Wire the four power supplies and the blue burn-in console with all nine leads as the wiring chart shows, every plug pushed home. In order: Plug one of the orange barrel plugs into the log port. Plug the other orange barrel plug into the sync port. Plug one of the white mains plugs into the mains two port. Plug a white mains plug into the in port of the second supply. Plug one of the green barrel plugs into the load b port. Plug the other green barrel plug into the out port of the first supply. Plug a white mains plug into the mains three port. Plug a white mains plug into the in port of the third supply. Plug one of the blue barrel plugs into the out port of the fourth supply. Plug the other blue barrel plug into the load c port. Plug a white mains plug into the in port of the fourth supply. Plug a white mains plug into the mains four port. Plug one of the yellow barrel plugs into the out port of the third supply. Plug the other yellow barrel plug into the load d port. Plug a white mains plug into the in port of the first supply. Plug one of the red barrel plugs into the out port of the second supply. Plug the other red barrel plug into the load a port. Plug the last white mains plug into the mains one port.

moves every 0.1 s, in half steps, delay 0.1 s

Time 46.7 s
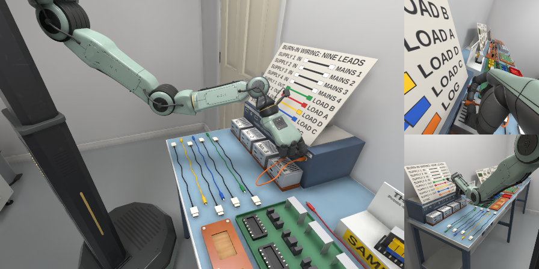C532 R574610387527596508527500404000t521542629i532564631m508555575r487552567e463569425

R507500505t504513493i496490493
Rt505515492i499487491
Rt506517491i501484489
Rt506519490i500483488
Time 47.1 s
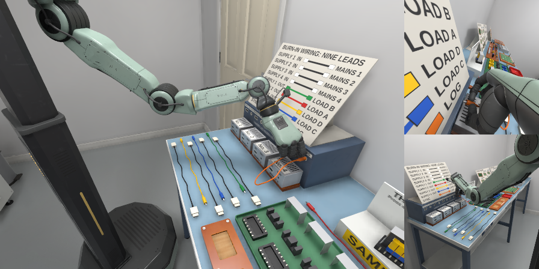C532 R575611387527596508527500404000t520543628i529565631m508555575r487552567e463569425

R504498502t507521488i501481487
Rt508523486i503479484
hold
Rt508523487
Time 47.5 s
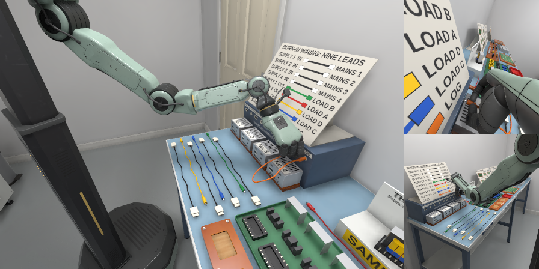C532 R575611388527596508527500404000t519543628i525565631m508555575r487552567e463569425

hold
hold
R497498500
R490498498
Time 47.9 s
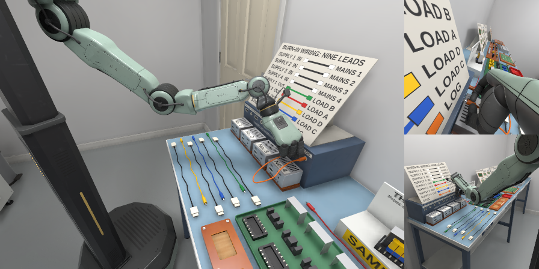C532 R575610388527596508527500404000t520543628i525565631m508555575r487552567e463569425

R486500496t507521488i505480486
R485502495t506517491i504484489m500500499r500500499
R489500496t505513494i503487492m500500498r500501498
Rt504510496i502490494m500500499r500500499
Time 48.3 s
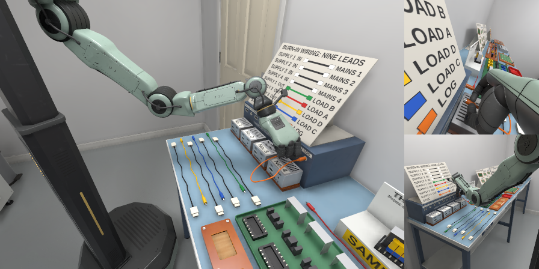C532 R572610387527596508527500404000t522543628i525565631m508555575r487552567e461571425

hold
Rt503511495m500500501r500499501
hold
R500498500
hold
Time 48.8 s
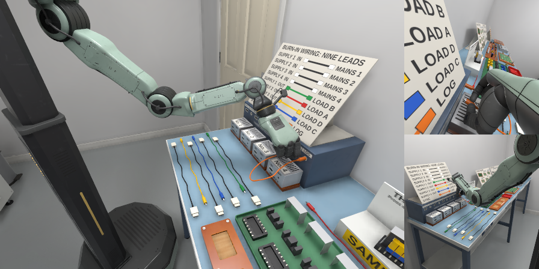C532 R572611387527596508527500404000t523542629i525565631m508555575r487552567e461572425

R503500500498496501500
R510502499494486505500
R516502500494480508500
R514500501497486505500
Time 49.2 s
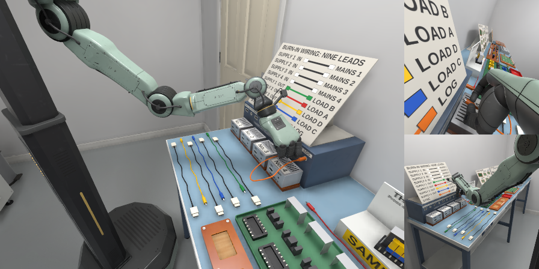C532 R573611387525597507532499405000t523542629i525565631m508555575r487552567e461571424

R508498501t503512494i503489493m500500501
R507500502i502490493
R508500503t502514493i501487491
Rt503516492i501484489
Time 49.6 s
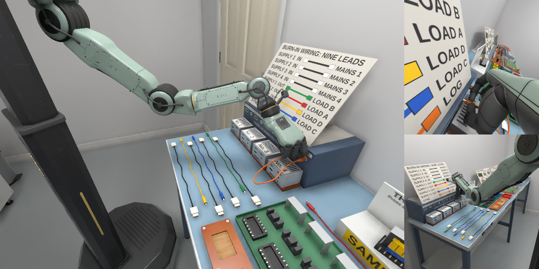C532 R575611386522597507537498407000t523542629i527565631m508555575r487552567e463569424

Rt504518490i503482488
Rt505521489i503480486
Rt505523486i505479484
hold
